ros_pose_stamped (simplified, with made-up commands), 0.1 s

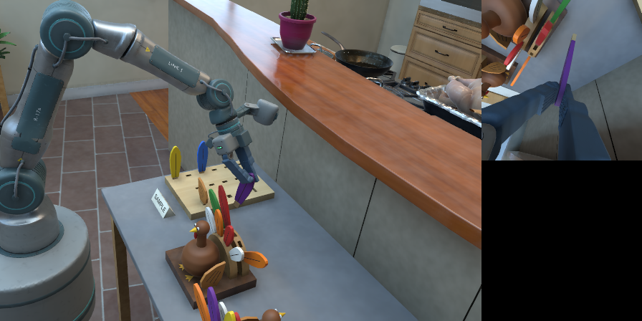R 385 -475 252, 0 -52 -85, 99 -13 8, 7. Base. Camera -542 -868 912, 78 36 -52, 47 -88 9
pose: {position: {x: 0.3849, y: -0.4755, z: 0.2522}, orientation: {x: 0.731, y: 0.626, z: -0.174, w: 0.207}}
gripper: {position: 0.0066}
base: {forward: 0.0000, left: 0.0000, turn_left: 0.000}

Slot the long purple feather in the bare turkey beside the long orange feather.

pose: {position: {x: 0.3389, y: -0.5080, z: 0.2599}, orientation: {x: 0.778, y: 0.576, z: -0.182, w: 0.172}}
gripper: {position: 0.0000}
